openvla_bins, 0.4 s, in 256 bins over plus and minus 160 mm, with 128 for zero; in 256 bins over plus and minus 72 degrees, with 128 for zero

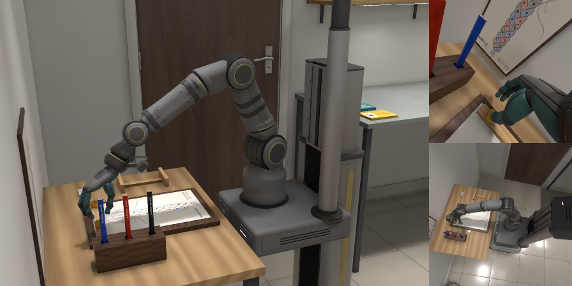R -285 173 1162, 1 97 24, -89 12 -45, 29, tips 7 19 104, 18 59 105, 3 61 106. Base. Camera 613, -1 -95 -32

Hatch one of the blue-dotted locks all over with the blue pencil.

138 138 96 118 140 123 89 130 128 128 128 128 128 128 128 128 128 128 128
